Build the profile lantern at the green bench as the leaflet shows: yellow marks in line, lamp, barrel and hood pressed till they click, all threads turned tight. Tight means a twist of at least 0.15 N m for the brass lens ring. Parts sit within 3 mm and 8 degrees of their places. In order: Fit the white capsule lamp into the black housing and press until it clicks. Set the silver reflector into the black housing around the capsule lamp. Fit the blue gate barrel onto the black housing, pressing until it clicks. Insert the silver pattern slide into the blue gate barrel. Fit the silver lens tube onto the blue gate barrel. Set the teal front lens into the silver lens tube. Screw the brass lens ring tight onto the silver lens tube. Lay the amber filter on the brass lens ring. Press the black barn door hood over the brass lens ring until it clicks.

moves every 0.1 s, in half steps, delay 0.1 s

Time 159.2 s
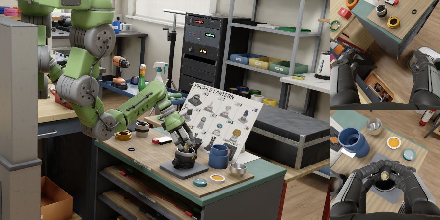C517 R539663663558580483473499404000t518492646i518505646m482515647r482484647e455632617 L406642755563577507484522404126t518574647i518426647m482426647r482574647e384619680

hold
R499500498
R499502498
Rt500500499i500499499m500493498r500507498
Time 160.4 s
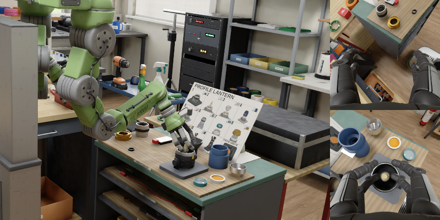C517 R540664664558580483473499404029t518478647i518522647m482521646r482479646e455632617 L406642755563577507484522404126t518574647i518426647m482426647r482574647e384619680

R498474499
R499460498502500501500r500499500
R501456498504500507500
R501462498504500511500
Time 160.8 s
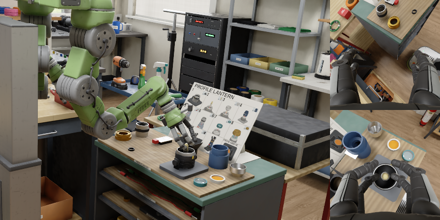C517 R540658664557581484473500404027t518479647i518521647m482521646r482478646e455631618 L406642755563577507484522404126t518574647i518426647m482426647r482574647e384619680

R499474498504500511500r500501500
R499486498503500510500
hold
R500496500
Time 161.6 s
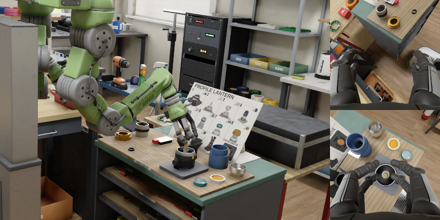C517 R540653664551585486473500404022t518482647i518519647m482520647r482480646e459628621 L406642755563577507484522404126t518574647i518426647m482426647r482574647e384619680

Rt500506500i500495500m500495500r500504500
Rt500506500i500495500m500495500r500504500
Rt500506500i500495500m500495500r500504500
Rt500506500i500494500m500495500r500504500
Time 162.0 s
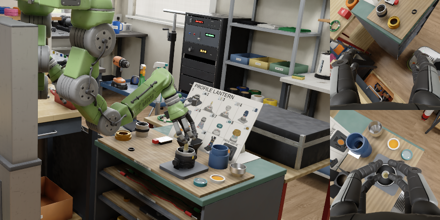C517 R540653664551585486473500404007t518490647i518513647m482513647r482485646e459628621 L406642755563577507484522404126t518574647i518426647m482426647r482574647e384619680

Rt500506500i500494500m500495500r500504500
Ri500494500m500495500r500505500
Ri500494500m500495500r500505500
Rm500495500r500505500
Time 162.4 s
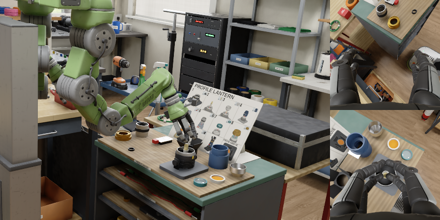C517 R540653664551585486473500404000t518494647i518508647m482508647r482489646e459628621 L406642755563577507484522404126t518574647i518426647m482426647r482574647e384619680

Ri500496499r500505500
Rt500503498i500495498m500498499r500501499
Rt500505498i500492497m500495498r500504498
hold
Rt500505498i500492497m500495498r500505498
R499502496
R498506494
R498510494
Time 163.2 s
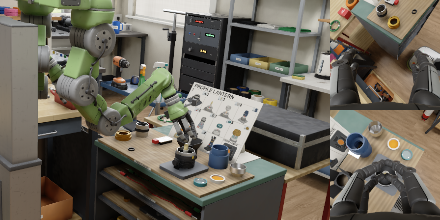C517 R540654664551585486473500404000t518494647i518506648m482505647r482492646e459628621 L406642755563577507484522404126t518574647i518426647m482426647r482574647e384619680

R499514496i500493497
R499518496
R499524496
R499524496
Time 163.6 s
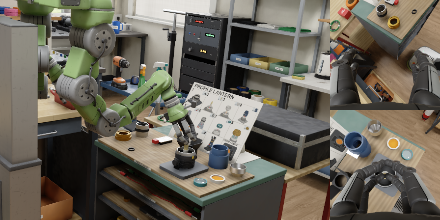C517 R540656663551585486473501404000t518494647i518506648m482507647r482490647e458629620 L406642755563577507484522404126t518574647i518426647m482426647r482574647e384619680

R499522498m500492497
Ri500494497
hold
R501514496t500504498
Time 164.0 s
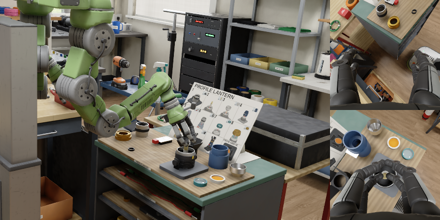C517 R540657663551585486473501404000t518495647i518507648m482509648r482488647e458630620 L406642755563577507484522404126t518574647i518426647m482426647r482574647e384619680

Ri500494497
R499510496
R499500496
R499490498
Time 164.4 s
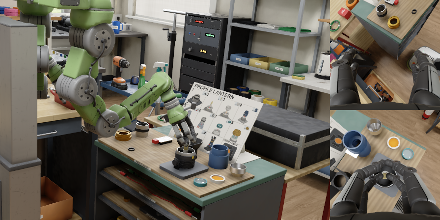C517 R540657663551585486473501404000t518495647i518507647m482509648r482488647e458629620 L406642755563577507484522404126t518574647i518426647m482426647r482574647e384619680

R499484498t500503498i500495497
R499482498
hold
Rt500502498
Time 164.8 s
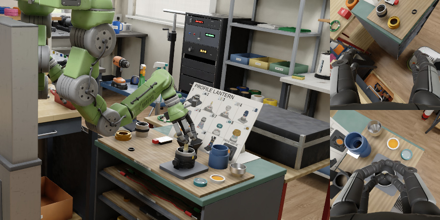C517 R540654663551585486473500404000t518494647i518507647m482505646r482492646e458629620 L406642755563577507484522404126t518574647i518426647m482426647r482574647e384619680

hold
hold
R498498499502500506500t500501499i500497499m500497499r500503499
R496498499504500513500t500494500i500505500m500504499r500497499
R496498499507500523500t500485500i500515500m500513500r500489500
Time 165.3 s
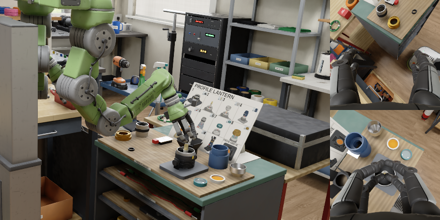C517 R539654663549586486473500404000t518493646i518506646m482505647r482492646e459628621 L406642755563577507484522404126t518574647i518426647m482426647r482574647e384619680

R494498500509500529500t500483500i500518500m500516500r500487500
R492498500511500534500i500514501
R492498502511500536500t500495500
R492498502511500536500i500502500
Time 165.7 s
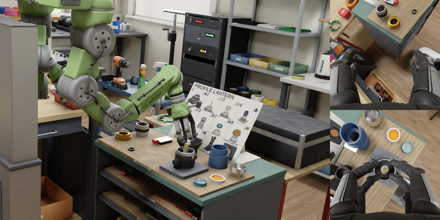C517 R538654664529595492473500404031t518476646i518523647m482520646r482480646e466623624 L406642755563577507484522404126t518574647i518426647m482426647r482574647e384619680

R492500500511500536500t500501500
R492498500511500536500i500499500
R492498500511500536500
R492498500511500536500t500501500i500499500
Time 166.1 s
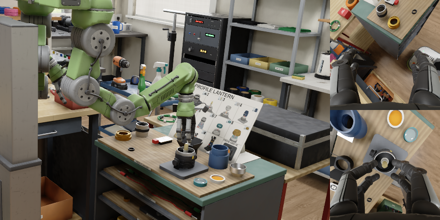C517 R536654665504600499473500404031t518477646i518523647m482521647r482479646e473616626 L406642755563577507484522404126t518574647i518426647m482426647r482574647e384619680

R492500500511500534500
R492506500510500533500t500502501i500499500
R494514502508500527500
R496528499505500515500i500499500
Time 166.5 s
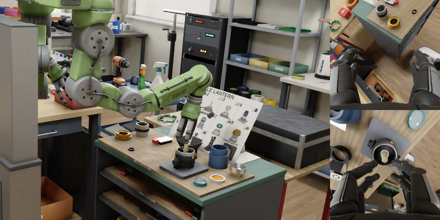C517 R533655665479598506473500404029t518478646i518522647m482521647r482479646e481610627 L406642755563577507484522404126t518574647i518426647m482426647r482574647e384619680

R498538499
R498536499
R498526499
R498514499
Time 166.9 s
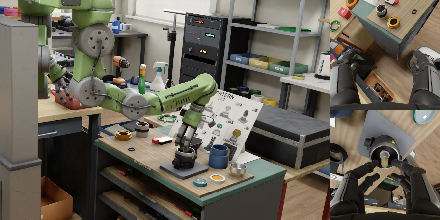C517 R533661665475597507473500404027t518479647i518522647m482521647r482479646e481614627 L406642755563577507484522404126t518574647i518426647m482426647r482574647e384619680

hold
hold
hold
Rt500506500i500494500m500495500r500505500
Ri500489500m500489500r500511500
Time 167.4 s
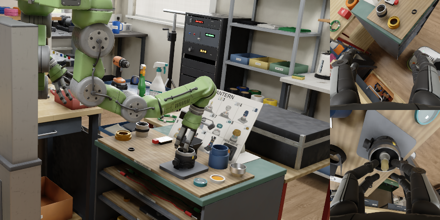C517 R533663665475597507473500404027t518479647i518522647m482521647r482479646e481616626 L406642755563577507484522404126t518574647i518426647m482426647r482574647e384619680

Rt500506500
Rt500506500i500494500m500495500r500505500
Rt500507497i500491496m500492497r500508497
Rt500520490i500472485m500475486r500524486
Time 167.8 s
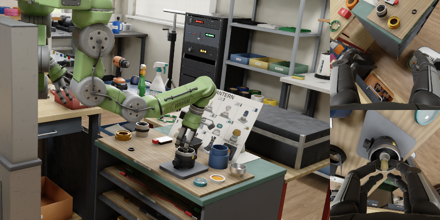C517 R533663665476597507473500404013t518485647i518514648m482512647r482488646e481616626 L406642755563577507484522404126t518574647i518426647m482426647r482574647e384619680

R498504499t500529482i500459471m500463474r500537474
R498512499t500526485i500463476m500471481r500528481
R498522499i500463477r500527483
R498530499501500502500t500524487i500461475m500470480r500529481e499514498
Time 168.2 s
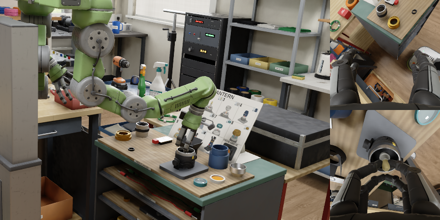C517 R533664665476597507473500404007t518490644i518513646m482505643r482495642e481616626 L406642755563577507484522404126t518574647i518426647m482426647r482574647e384619680

R498540499t500527484i500458471m500468477r500532477e498514499
R498548501t500528483i500456470m500466475r500534475
R498552499t500529482i500456469m500466474
Rt500529482i500453468m500464472r500536473
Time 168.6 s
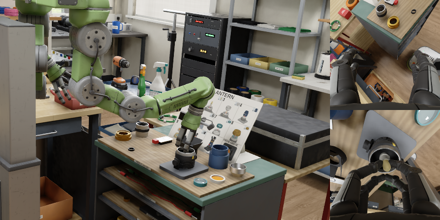C517 R533664666479597507472501404008t518491644i518514645m482505643r482495642e481617627 L405641754564577507484522404126t518574647i518426647m482426647r482574647e384619680

Rt500531480i500451464m500462469r500538469
Rt500531479i500450463m500461467r500539467
Rt500532479i500449462m500460466
R497550497r500540467
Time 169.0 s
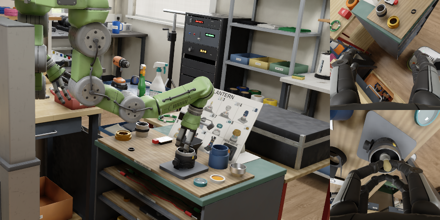C517 R533664666479598506472500404007t518492643i518515644m482505643r482496642e481617627 L405642754564577507484522404126t518574647i518426647m482426647r482574647e384619680

Rt500532479i500448461m500459465r500540466
R497546497i500448460r500540465
R497536497
R497524497i500449461r500540466e494498494 Le500500500
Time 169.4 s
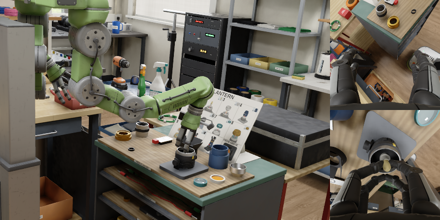C517 R533664666479598506472500404005t518493642i518514644m482505642r482496642e481616627 L405642754564577507484522404126t518574647i518426647m482426647r482574647e384619680

R497512497
R497500497t501530480m500460466r500540467
R496492499t501529480i500450462m500461467r500539468
R496490499t501528481i500452464m500462470r500537470
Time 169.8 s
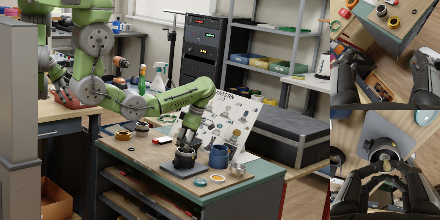C517 R534663665476597506473499404005t518493643i518513646m482505642r482496642e481614627 L407642755563577507484522404126t518574647i518426647m482426647r482574647e384620680

R496492499t500527483i500454466m500464472r500536473
Rt499526484i500455468m500465474r500534475
Rt499525485i500456470m500466476r500533476
Ri500457470m500467476
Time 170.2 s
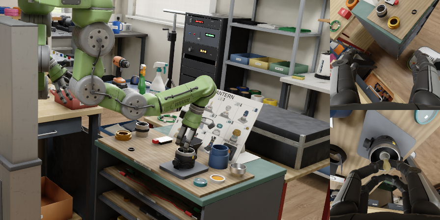C517 R533662665475597507473500404005t518492643i518513646m482505643r482496642e481613626 L406641755563577507484522404126t518574647i518426647m482426647r482574647e384619680

Rt500524486i500458472m500468478r500532478
Rt500523486i500459473m500469478r500531479
Rt500523487i500460474m500469479r500530480
Rt500522487i500461475m500470480r500529480
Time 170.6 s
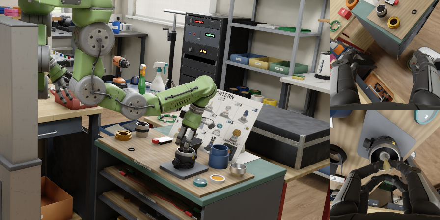C517 R533662665475597507473500404005t518492644i518513646m482505643r482495643e481613626 L406642755563577507484522404126t518574647i518426647m482426647r482574647e384619680

hold
Rt500523487m500471481r500528481
Rt500522488i500461476m500472482r500528482
R498502499i500462477r500527483
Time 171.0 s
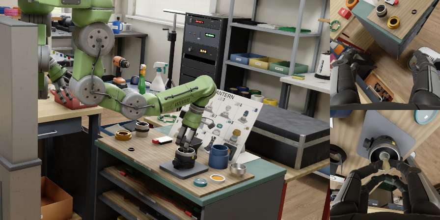C517 R533662665475597507473500404007t518491644i518514646m482505643r482495643e481613626 L406642755563577507484522404126t518574647i518426647m482426647r482574647e384619680

R496506501t500521488m500473483
R497514503i501463477r500526483
R495522504t500520489i501463478m500474484r500526484
R495528504
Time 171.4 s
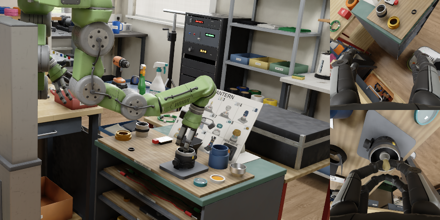C517 R533664666476597507473500404009t518490644i518515646m482505643r482495643e481614627 L406641754563577507484522404126t518574647i518426647m482426647r482574647e384619680

R496524501t500522488i501461477m500473482r500527483
R496522501t501524487i500460476m500471481r500528481
hold
hold
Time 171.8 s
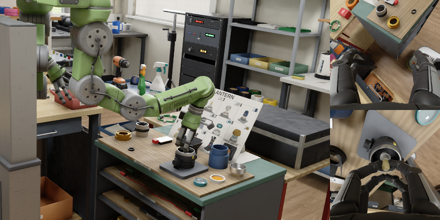C517 R533664666477597506473500404008t518490645i518514646m482505643r482495643e481615627 L406642754563577507484522404126t518574647i518426647m482426647r482574647e384619680

R496532499
R494540500
R494550500
R494556500t500525485i500460476m500470479r500530480
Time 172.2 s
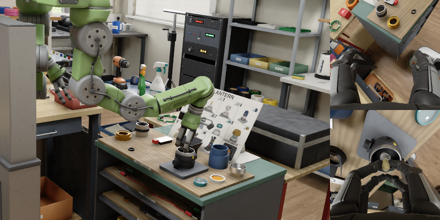C517 R533664666479597506472500404009t518490645i518514644m482505643r482495643e481615627 L405641754564577507484522404126t518574647i518426647m482426647r482574647e384619680

R494556500t500526485i500458475m500468478r500531478
Rt500528483i500455472m500465474r500534475
Rt500531480i500451468m500462469r500538470
R495554497t500532479i500449466m500461467r500539468
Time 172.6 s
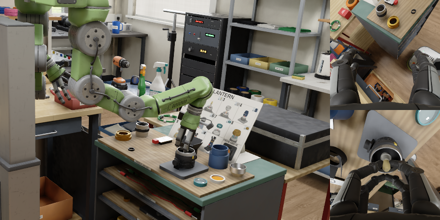C517 R533664666480598506472500404009t518491644i518516643m482505643r482495643e481616627 L405642754564577507484522404126t518574647i518426647m482426647r482574647e384620680

Rt500532478i500449464m500460466r500540466
hold
R495552497
R495544497
R497532497t500533478i500447463m500459464r500540465
R497518497t500533477i500447462
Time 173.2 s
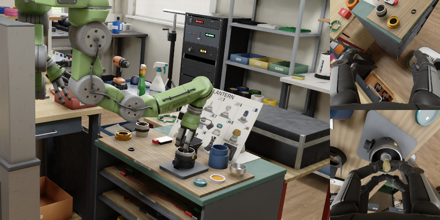C517 R533664666479598505472499404008t518491643i518516643m482505643r482496643e481616627 L405641754564577507484522404126t518574647i518426647m482426647r482574647e384620680

R497506497e496490493 Le500500500
R497496497t500532478m500459465
R497490497i500449462m500460466r500539467
R497490497t500531479i500451463m500461468r500538469
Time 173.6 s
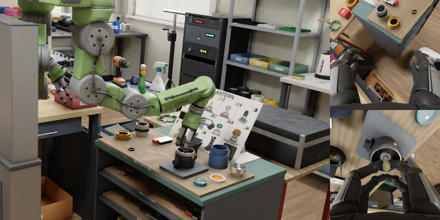C517 R533664666476597505473498404008t518490644i518514646m482505643r482496643e481613627 L407642755563577507484522404126t518574647i518426647m482426647r482574647e384620680

R498490499t500531480i500453465m500463471r500536471
Rt500529482i500456468m500465474r500534474
Rt500528483i500457470m500467476r500532476
Rt500526485i500460473m500470479r500530479
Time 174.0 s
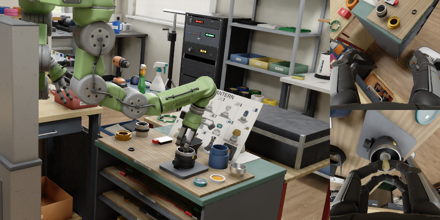C517 R533663666474597506473499404008t518490645i518513646m482505643r482496643e481612627 L407641755563577507484522404126t518574647i518426647m482426647r482574647e384619680

R496496499t500525486i500461475m500471480r500529481
R496500499t500519490i500470483m500477486r500522487
Rt500507497i500489496m500492496r500508496
Rt500500499i500501500m500500501r500500499
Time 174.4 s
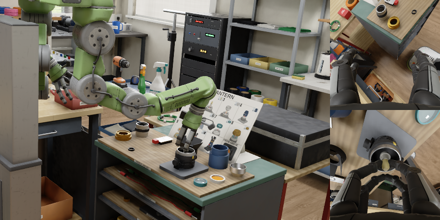C517 R533663666475597506473499404008t518489645i518513646m482505643r482495643e481613627 L406641755563577507484522404126t518574647i518426647m482426647r482574647e384619680

Rt500499500i500502500m500501500r500499500
Rt500499500i500503500m500501500r500499500
Rt500499499m500502499r500499499
Rt500495499i500504499m500507500r500493500
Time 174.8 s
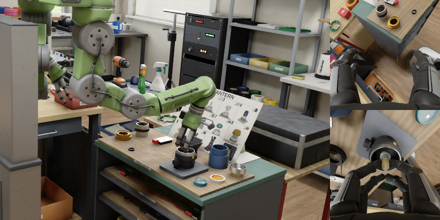C517 R533663666475597507473500404014t518486646i518517647m482508644r482493644e481613626 L406642755563577507484522404126t518574647i518426647m482426647r482574647e384620680

Rt500491501i500506500m500511502r500489502
Rm500511502r500489503
R499500498t500496501i500503500m500508502r500492502
Rm500505501r500495501
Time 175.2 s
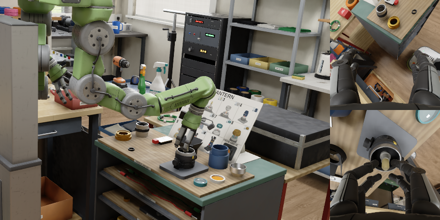C517 R533663666475597507473500404028t518478646i518522646m482518646r482482646e481613626 L406642755563577507484522404126t518574647i518426647m482426647r482574647e384620680

Rm500503501r500497501
Rr500498501
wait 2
R501482498
R503462497t500497500i500503500m500504500r500496500
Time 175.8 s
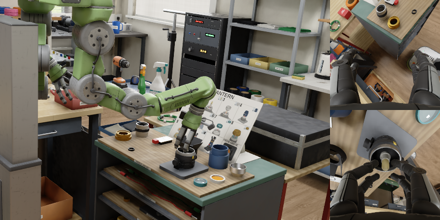C517 R533663666475597507473500404028t518478646i518522646m482521646r482479647e481612627 L406642755563577507484522404126t518574647i518426647m482426647r482574647e384620680

R510446497498502494500t500491500i500509500m500510500r500491500
R516442497495502489500t500486500i500514500m500515500r500486500
R536450495490504480500t500483500i500517500m500518500r500482500
R556464493485506471500t500482500i500519500m500519500r500481500
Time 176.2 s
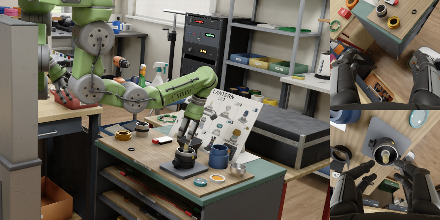C517 R538652665483598504471499404053t518465646i518534646m482534647r482466647e482606628 L406642755563577507484522404126t518574647i518426647m482426647r482574647e384620680

R571482493482508468500t500487500
R576492496483508465500
R577500493483508465500r500496500
R575506494485508465500
